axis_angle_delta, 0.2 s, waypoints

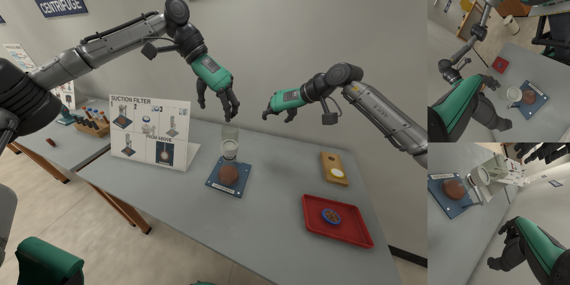R 656 -53 219, 50 1 -87, -2 100 0, 40, tips 15 9 124, 15 84 125, 6 44 74, -10 40 66, -21 39 60. L 514 137 307, 20 3 -98, 33 94 10, 80, tips 15 1 124, 24 -95 126, 6 -95 125, -10 -40 65, -21 -39 58. Base. Camera 152 26 503, 73 24 -64, 28 -96 -4

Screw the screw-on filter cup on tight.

right position: 0.0 0.0 0.0; gripper: 4.0; index: 0.0 0.1 0.0; middle: 0.0 0.0 -0.1; ring: 0.0 0.0 0.0; little: 0.0 0.0 0.0
left position: 0.0 4.3 1.3; rotation: -0.50 -0.11 0.86 12.8; gripper: 8.0; thumb: 0.0 -0.1 0.0; index: 0.0 0.0 0.0; middle: 0.0 0.0 0.0; ring: 0.0 0.0 0.1; little: 0.0 0.0 0.0
base: 0.0 0.0 0.0
